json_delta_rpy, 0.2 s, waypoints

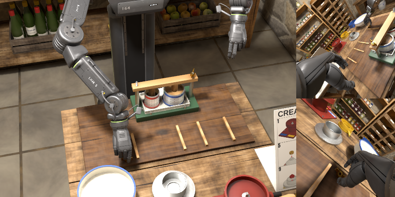R 683 -174 47, 0 0 -100, 100 -1 0, 20, tips 13 16 105, 13 62 105, 5 36 62, -8 33 55, -18 33 50. L 424 295 237, 0 0 -100, -94 33 0, 44, tips 12 -11 105, 20 -68 106, 5 -68 105, -8 -34 55, -18 -33 49. Base. Camera 1569 -291 1258, -68 15 -72, 22 98 0

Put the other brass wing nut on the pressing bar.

{"right": {"position": {"x": -0.6, "y": -0.5, "z": -14.8}, "rotation": {"roll": 0.0, "pitch": 0.0, "yaw": -0.2}, "grip": 0.18, "thumb": {"thumb_x": 0.0, "thumb_y": 4.0, "thumb_z": 0.0}, "index": {"index_x": 0.0, "index_y": -4.1, "index_z": 0.0}, "middle": {"middle_x": 0.0, "middle_y": -0.1, "middle_z": -0.7}, "ring": {"ring_x": 0.0, "ring_y": 0.0, "ring_z": 0.1}, "little": {"little_x": 0.5, "little_y": 0.0, "little_z": -0.8}}, "left": {"position": {"x": 0.0, "y": 0.1, "z": 0.0}, "grip": 0.55, "thumb": {"thumb_x": 0.1, "thumb_y": 0.6, "thumb_z": 0.0}, "index": {"index_x": 0.2, "index_y": -0.8, "index_z": -0.3}, "ring": {"ring_x": 0.0, "ring_y": 0.0, "ring_z": 0.1}, "little": {"little_x": 0.2, "little_y": 0.0, "little_z": -0.1}}, "base": {"forward": -0.1, "left": 0.1, "turn_left": 0.0}}
